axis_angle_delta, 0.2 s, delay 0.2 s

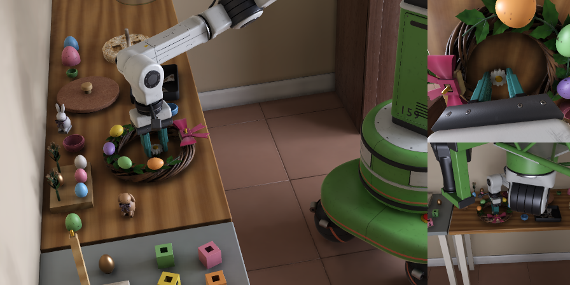R 847 -263 24, 0 0 -100, 93 -36 0, 35. Base. Camera 1746 917 1117, -55 -59 -60, -69 72 -7

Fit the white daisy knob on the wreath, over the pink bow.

position: -0.3 0.2 1.3; rotation: 0.00 0.00 1.00 7.5; gripper: 2.9
base: 0.0 0.0 0.0
